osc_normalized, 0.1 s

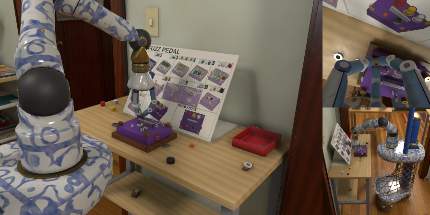R 458 74 61, 0 0 -100, -22 -98 0, 10, tips 0 -13 146, 11 6 145, -11 6 146. Base. Camera -272 -591 432, 74 58 -34, 62 -78 0

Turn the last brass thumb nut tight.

[-0.002, -0.001, 0.000, 0.002, 0.001, -0.331, 1.00, 0.000, 0.000, 0.000, 0.000, 0.000, 0.000, 0.000, 0.000, 0.000, 0.000, 0.000, 0.000]
